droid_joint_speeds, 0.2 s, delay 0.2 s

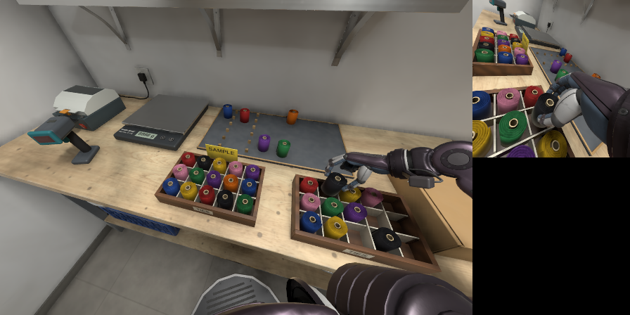R joints 106 121 -97 124 114 -60 -11, 294 -357 103, 2 36 -93, 96 26 12, 40, tips 13 11 105, 20 63 105, 5 64 106, -9 36 47, -18 35 43. Torso joints 639. Base. Camera 126 -25 460, 66 -18 -73, -27 -96 0

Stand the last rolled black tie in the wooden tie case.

[0.11, 0.02, -0.28, -0.02, -0.10, 0.10, -0.09, 0.69, 0.000, 0.000, 0.000, 0.000, 0.000, 0.000, 0.000, 0.000, 0.000, 0.000, 0.000, 0.000, 0.000, 0.000, 0.000, -0.001, 0.000, 0.000, 0.00]
